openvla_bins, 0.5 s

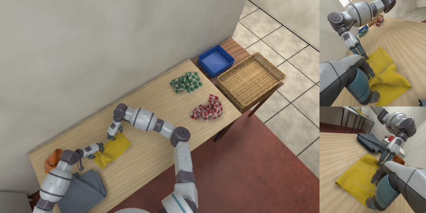R -324 214 1526, 3 43 90, -69 66 -29, 50, tips 21 23 154, 30 93 154, 5 93 155. L -457 344 1469, 3 42 91, -69 66 -28, 50, tips 22 -23 153, 30 -93 154, 6 -93 154. Base. Camera 1500, -4 -43 -90

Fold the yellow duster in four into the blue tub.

136 105 112 128 128 128 108 128 128 128 128 128 128 128 128 128 114 125 103 128 128 128 108 128 128 128 128 128 128 128 128 128 128 128 128
